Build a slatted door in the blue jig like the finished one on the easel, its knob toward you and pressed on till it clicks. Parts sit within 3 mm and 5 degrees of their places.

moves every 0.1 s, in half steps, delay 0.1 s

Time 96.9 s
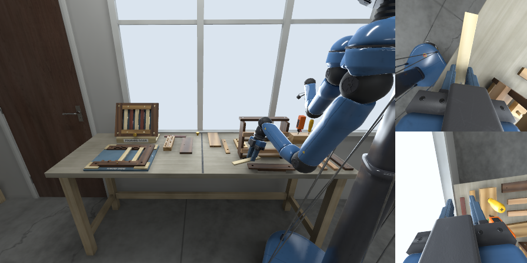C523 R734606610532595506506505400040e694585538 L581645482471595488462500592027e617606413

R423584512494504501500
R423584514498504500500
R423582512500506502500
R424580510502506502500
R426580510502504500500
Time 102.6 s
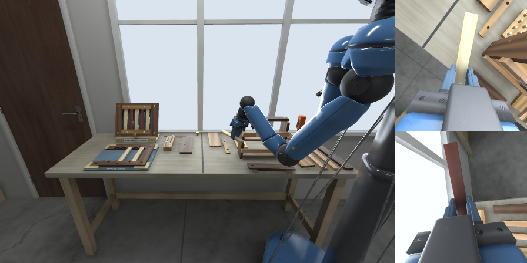C523 R756584577551580532505534406027e700599516 L557613490484595527587500550027e601601418

hold
B501503499
B502512498
B504524496
B506537494
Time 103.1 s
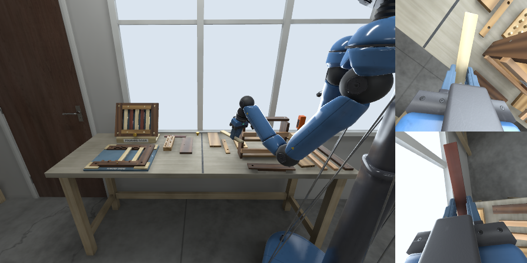C523 R755585576551581531504533406027e699599514 L556613489484595526587501550027e600601417

L492500490502502498500 B508547492
B510555490
L494500493502500500500 B511560489
B512562489
B511560489
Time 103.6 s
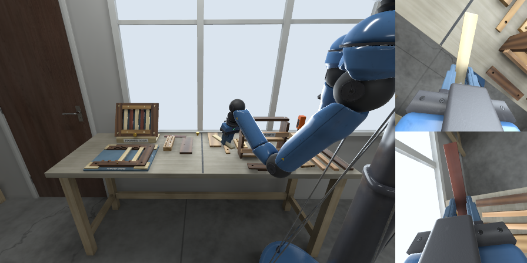C523 R741584549552580529501534406027e685599493 L539613469486595528589500546027e583601398

B510556490
B509550491
B508543492
B506532494
B503520497
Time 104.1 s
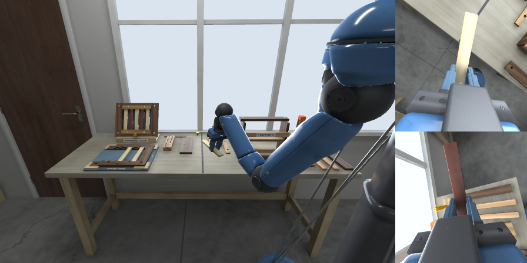C523 R728583523553580528498534406027e669599468 L522613451487595528590500543027e563601378

B501508499
L508498507 B502502499
B504502498
B507505497
B510509497
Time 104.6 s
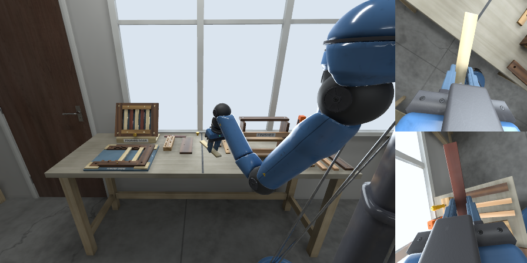C523 R727585521553581527497534406027e665599464 L521612451486595528591501542027e559601374

B513512496
B515515495
B518517493
B520518492
B523519492
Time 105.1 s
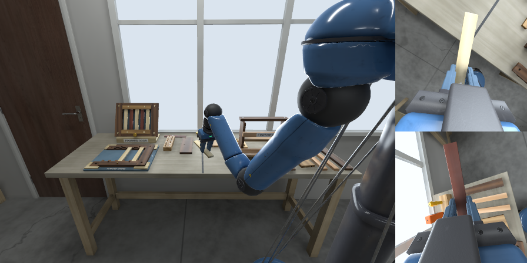C523 R718584517554580526495534406027e657599462 L511613450487595529591500540027e549601374

B525521491
B528524490
B530526489
B531527489
B533529488
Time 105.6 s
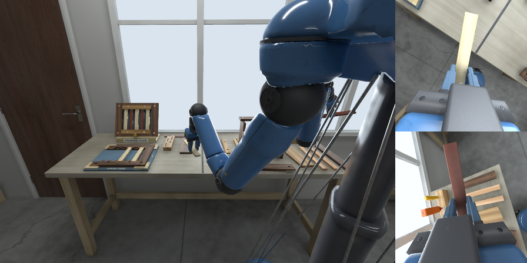C523 R704584511554580524491534406027e642599458 L494613452488595529593500537027e531601374

B535530487
B537532487
B538533486
B540534486
B541534485
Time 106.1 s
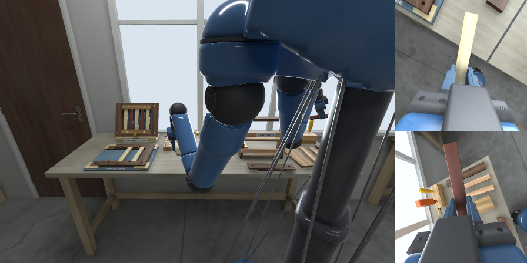C523 R685584503556580521487534407027e620599454 L473613456490595529595500532027e505601376

B542535485
B542536485
B543537485
B543537484
B543537484
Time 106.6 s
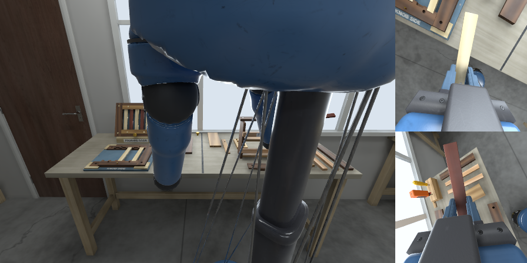C523 R662584496557580518481534408027e595599451 L447613461492595530596500527027e476601379

B543537485
B543537485
B543537485
B542536485
B541535485
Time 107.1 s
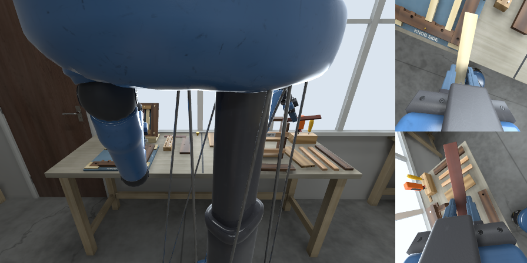C523 R638584490558580515476534409027e569599449 L422613467493595530598500521027e446601384

B540534485
B539534486
B538533486
B537531487
B535530487
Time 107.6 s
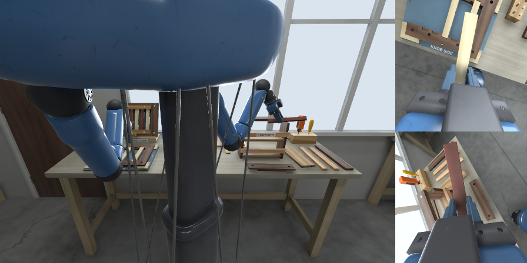C523 R616584486559580511471534411027e544599448 L399613475495595531599500515027e418601391

B533528488
B531527489
B529525490
B527523490
B524521491
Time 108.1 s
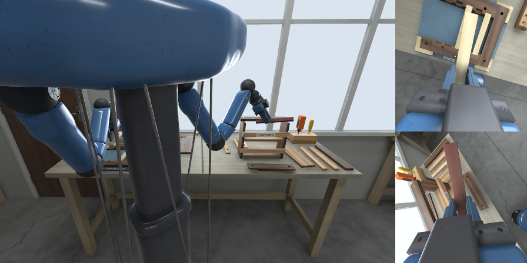C523 R599584483559580509467534412027e525599449 L381613482496595531599500511027e396601397

B522519492
B519517493
B517515494
B514512495
B512510496
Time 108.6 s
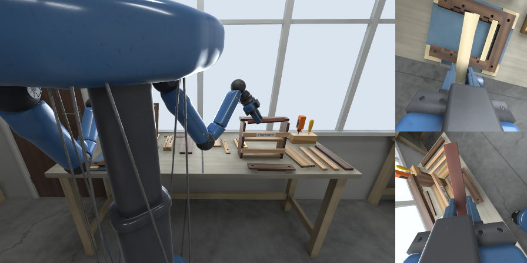C523 R587584482559580507465534413027e512599450 L370613487497595531600500508027e381601402

B509508497
B506505498
B503502499
B502501499
B504501499
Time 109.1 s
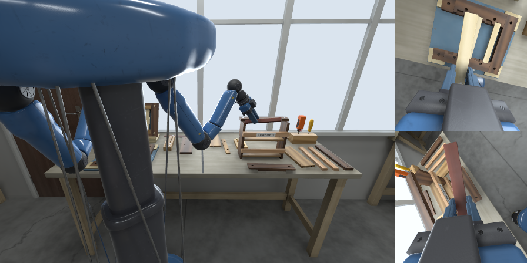C523 R583584482559580507464534413027e507599450 L366613488498595531600500508027e376601404

B509501498
B515501497
B521501497
B526502496
B530502495
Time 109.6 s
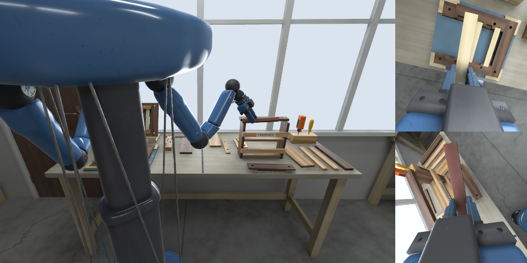C523 R580584486559580506463534414027e504599454 L363612494498595531600500507027e372601409

B532502494
B534502494
B536503493
B538503493
B540503493
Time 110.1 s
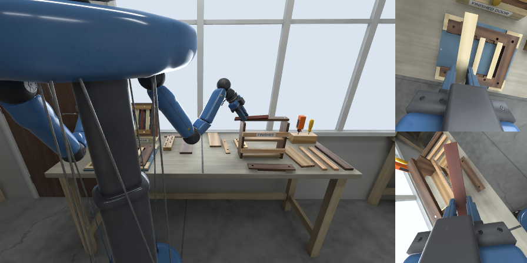C523 R571584497559580505461534414027e494599467 L354613511498595531600500504027e361601424

B540503494
B540503493
B538502493
B536502493
B533502495
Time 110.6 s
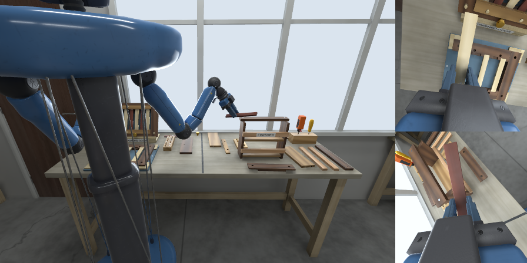C523 R559584511560580503459534415027e482599482 L343613530500595531600500502027e349601443

B529502495
B526502495
B522502496
B518502497
B512501498
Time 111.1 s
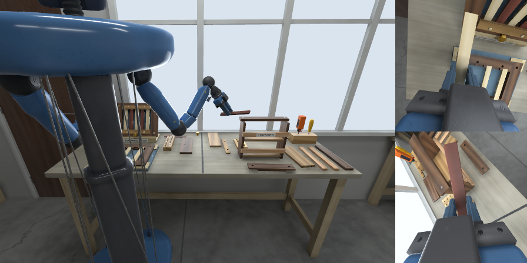C523 R553584519560580502457534416027e474599493 L337613542500595531600500500027e340601457

B507500499
hold
hold
hold
hold
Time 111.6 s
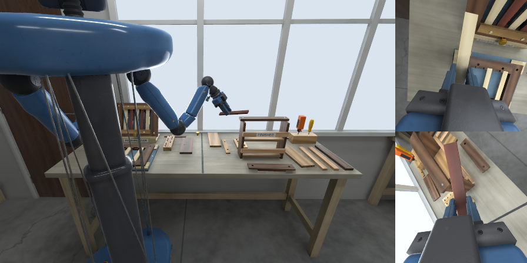C523 R551584521559580502457534416027e472599496 L335613545500595531600500500027e338601460

hold
hold
hold
hold
hold
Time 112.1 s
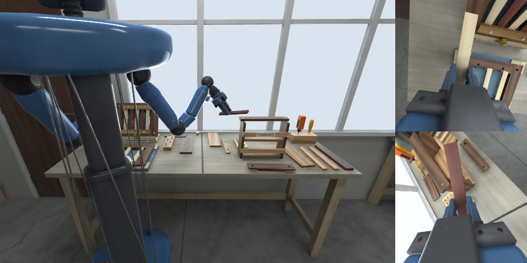C523 R551584521560580502457534416027e472599496 L335613545500595531600500500027e338601460

R485504507500498500500 L494508491
R465510518502494500500 L484522481
R437518532502488500500 L471540469
R412526545502482500500 L460554457
R399530552500480500500 L454562448
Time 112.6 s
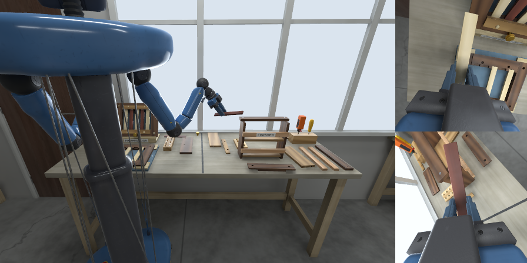C523 R541587526559580507463535414027e466602495 L331619540500595531600500500027e337603454

R395534553500480502500 L452566447
R393536554501478504500 L454564448
R393536556499478506500 L459558451
R393536556497478507500 L470542464
R393536556497478507500 L481528477
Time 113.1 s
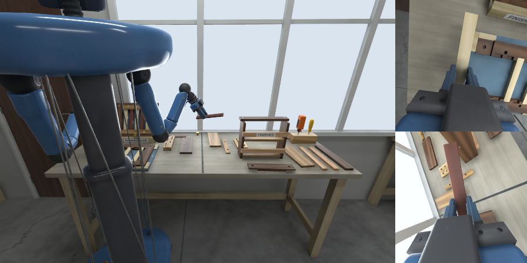C523 R512597541555582517479534408027e447608491 L319636526500595531600500500027e335609436

R393536556497478507500 L492514490
R393536556497480507500
R393536554495478505500
R391536554495478505500
R391536556495478505500
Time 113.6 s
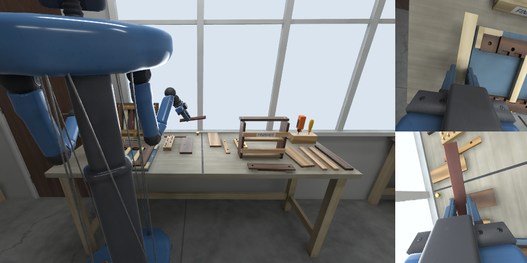C523 R482606555547585524497529404027e436611485 L317639524500595531600500500027e336610433

R391536556497478505500
R393536554497478505500
R392534550497478505500
R393534533497474505500
R394534510497468505500
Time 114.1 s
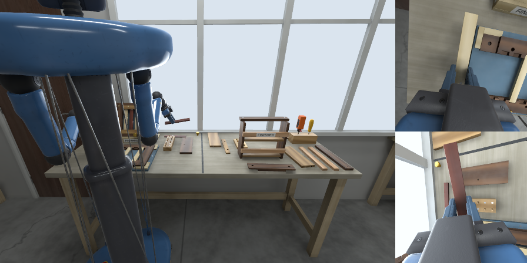C523 R453616568539587530516526405027e431611485 L317639524500595531600500500027e336610433

R395534477497460505500
R395534451497454505500
R397534438497452503500 L500498498
R398532436497452503500
R398534434495452503500
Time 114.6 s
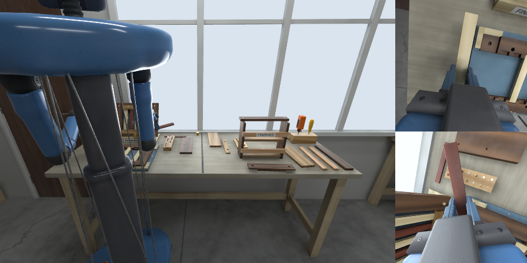C523 R424625558523589540551524417027e432612470 L317639524500595531600500500027e336610433

R396534434494452501500
R396534434494450501500
R396536432494450501500
R398534432494452501500
R398534432494452501500
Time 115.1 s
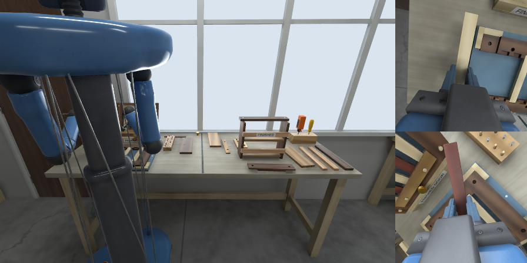C523 R397634539505591542582520447027e443610459 L317639524500595531600500500027e336610433

R395534430494450499500
R395536430494450499500
R400536433496454499500
R409538440496458499500
R431542453496468501500
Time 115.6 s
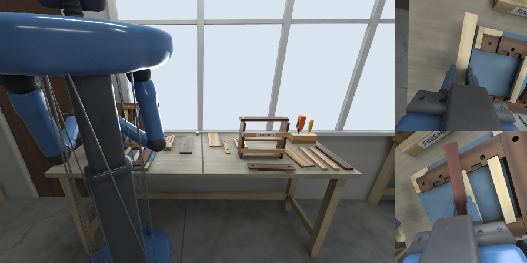C523 R370644520489592537598517487027e447610465 L317639524500595531600500500027e336610433

R457544470496478501500
R479534486
R493520495
R498510500
hold
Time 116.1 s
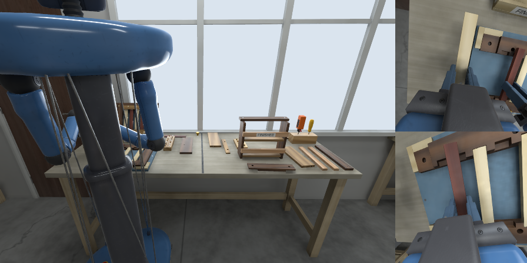C523 R362653515484593533599517500027e445610468 L317639524500595531600500500027e336610433

R500500500
hold
hold
R505498495502498500500
R508496490
R513496485
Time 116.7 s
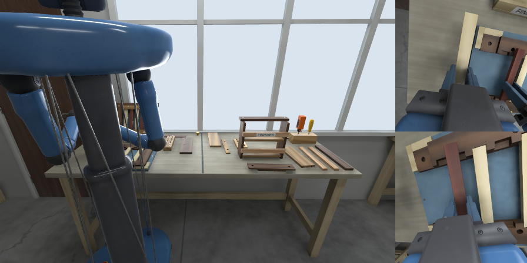C523 R362653514484593534599517500027e446610468 L317639524500595531600500500027e336610433

R515498483
R510500488
R505502495
hold
hold
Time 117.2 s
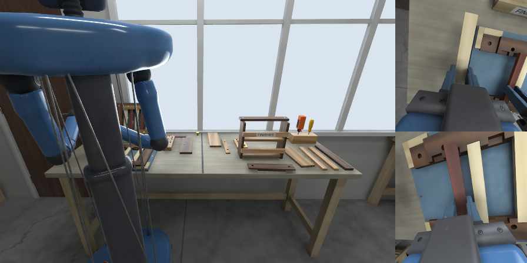C523 R365653511484593534599517501027e450609467 L317639524500595531600500500027e336610433

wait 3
R500502500
R500506500
R500508498
R499506496
R499504496498500500500
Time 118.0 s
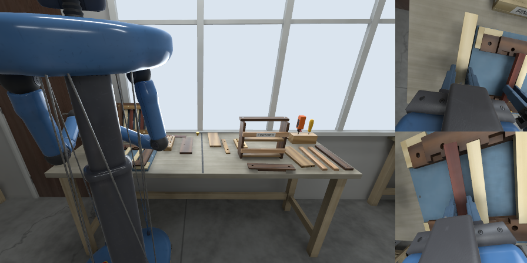C523 R365654511484593534599517500027e450609467 L317639524500595531600500500027e336610433

R502504498496500501500
R502502500496500501500
R502502502498500498500
R500502502498500492500
R500506500499498484500
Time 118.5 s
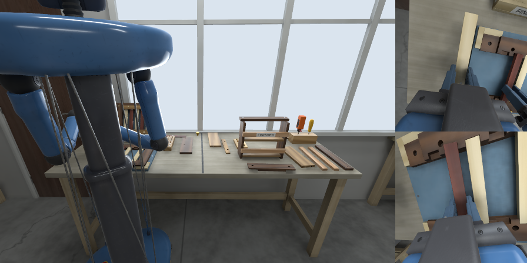C523 R365655511484594531599517500027e450609467 L317639524500595531600500500027e336610433

R500508500500500480500
R498508500500500480500
R498506500501500485500
R500502500501500494500
hold
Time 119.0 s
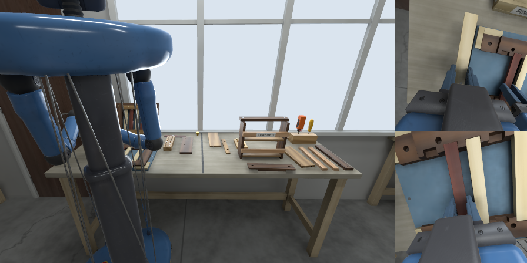C523 R365657511499595531600501500027e442611470 L317639524500595531600500500027e336610433

R500500500
hold
hold
R500500500500500500510
R500500500500500498506
hold
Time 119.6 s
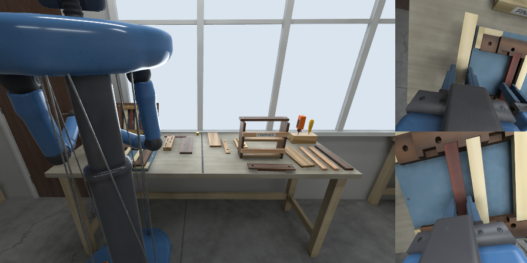C523 R365657511500595531600500500027e441611470 L317639524500595531600500500027e336610433

hold
R500498498
R500492498
R502482500
R510468508500496500500 L511502496
